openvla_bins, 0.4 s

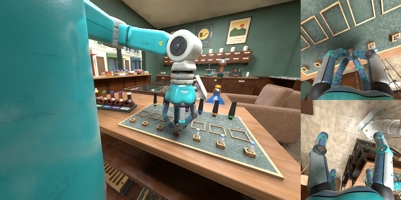R 382 -1 -218, 0 96 29, -53 -25 81, 126, tips 0 -73 123, 72 0 123, 0 72 123, -72 0 123. L 85 76 311, 0 96 28, 100 3 -9, 20, tips 0 17 123, 16 0 123, 0 -17 123, -17 0 123. Base. Head 58 16. Camera 1065, 0 -96 -28

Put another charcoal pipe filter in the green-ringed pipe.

128 128 128 128 128 128 255 128 128 128 128 128 128 128 128 128 128 128 128 128 129 128 128 128 128 25 128 125 128 125 128 128 128 132 128 132 128 128 128 128 128 128 128
